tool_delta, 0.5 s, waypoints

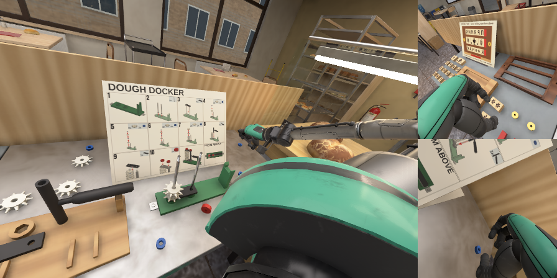R 267 357 589, 11 89 45, -70 -25 67, 18, tips 17 24 107, 17 70 108, 6 43 74, -10 41 66, -21 40 59. L -468 144 -38, 1 97 26, 100 0 -5, 17, tips 15 -25 124, 15 -70 126, 6 -43 74, -10 -40 66, -21 -39 59. Base. Head -59 25. Camera 425, 13 54 83, 97 -24 0

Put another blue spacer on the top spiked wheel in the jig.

R467517505509517566501i500500500m500500500r500500500l500500499 L500500500500500500499t500501500i500500500m500500500r500500499l500500500 B500500500
